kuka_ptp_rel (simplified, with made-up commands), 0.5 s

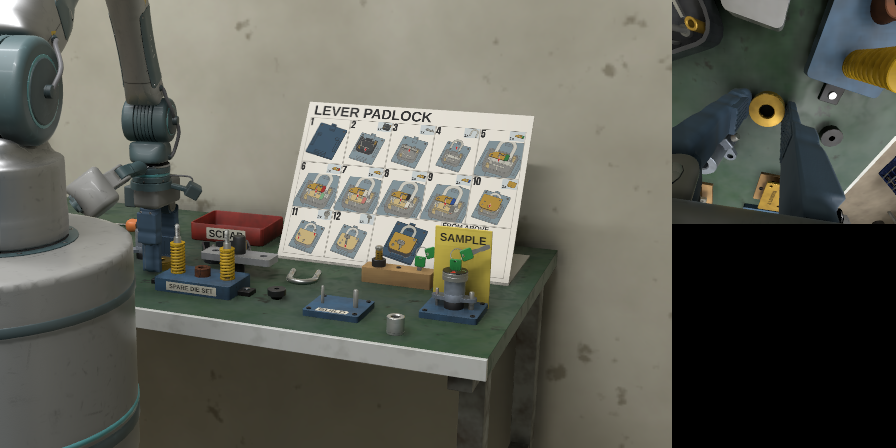R joints -23 52 104 0 24 -78, 521 212 15, 0 0 -100, -98 -20 0, 41. Torso joints 248. Base. Camera -743 -943 518, 82 51 -25, 53 -85 1

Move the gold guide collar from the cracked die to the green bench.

PTP_REL {A1 -0.01, A2 0.30, A3 -0.24, A4 -0.05, A5 0.01, A6 0.05}
GRIP(56.2)
